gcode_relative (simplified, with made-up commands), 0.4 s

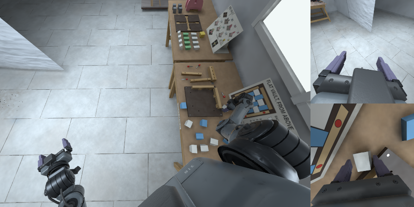R 69 -733 37, 0 0 -100, -18 98 0, 63. L 485 392 356, 86 25 -44, 20 -97 -17, 94. Base. Head -36 69. Camera 205 -33 926, 29 -21 -93, -59 -81 0

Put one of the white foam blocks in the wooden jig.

T1 G91 G1 X-0.1 Y0.0 Z-2.9 A0.1 B0.0 C0.0 S34.9
